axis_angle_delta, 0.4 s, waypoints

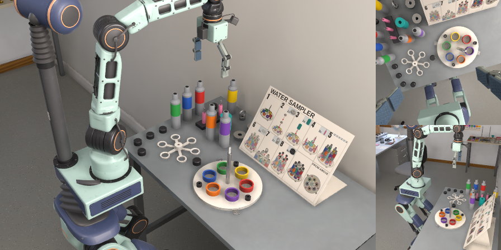R 429 -56 463, 0 0 -100, 0 -100 0, 138. Base. Camera -475 -1158 1264, 47 65 -59, 81 -59 0

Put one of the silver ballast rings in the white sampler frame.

position: 0.0 0.0 0.0
base: 1.6 -2.0 2.5
